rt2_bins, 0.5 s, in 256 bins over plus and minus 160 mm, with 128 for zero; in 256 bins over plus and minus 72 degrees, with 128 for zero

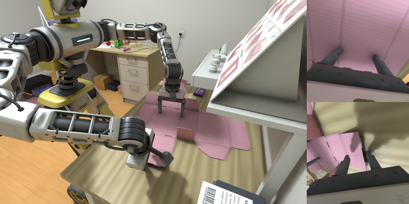R 501 -230 30, -4 44 -90, 8 -89 -44, 50. L 491 67 15, 1 -5 -100, -100 -9 0, 96. Base. Camera 666 -561 473, -33 79 -52, 92 38 -1

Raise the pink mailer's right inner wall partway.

0 124 178 142 115 127 128 139 128 128 128 128 128 128 33 128 128 128
